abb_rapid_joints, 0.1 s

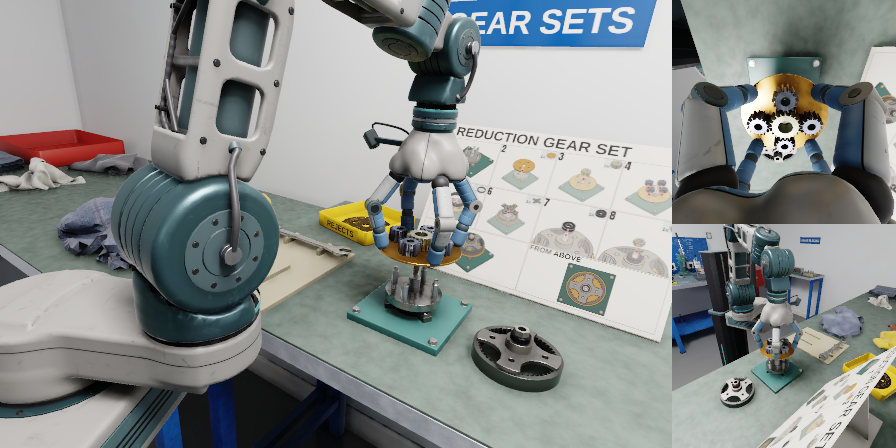R joints 87 -50 7 108 0 65 33, 347 -369 135, 0 0 -100, 35 -94 0, 97, tips 0 -58 157, 59 0 158, 0 58 158, -57 0 157. Torso joints 578. Base. Camera -241 -349 371, 92 17 -36, 20 -98 4
MoveAbsJ [86.7,-50.4,7.3,107.8,-0.1,64.8,33.3], vmax, fine, tool0;
g_MoveTo 96.9;
Set_thumb [0.0,-57.6,157.2];
Set_index [58.9,0.0,157.5];
Set_middle [0.0,58.3,157.8];
Set_ring [-57.0,0.0,157.5];
Set_torso [578.5];
Set_base [0.0,0.0,0.0];

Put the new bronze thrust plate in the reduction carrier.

MoveAbsJ [86.7,-50.5,7.2,108.2,0.0,64.5,33.5], vmax, fine, tool0;
g_MoveTo 82.2;
Set_thumb [0.0,-35.2,153.2];
Set_index [23.5,0.0,149.5];
Set_middle [0.0,21.4,149.6];
Set_ring [-20.0,0.0,148.4];
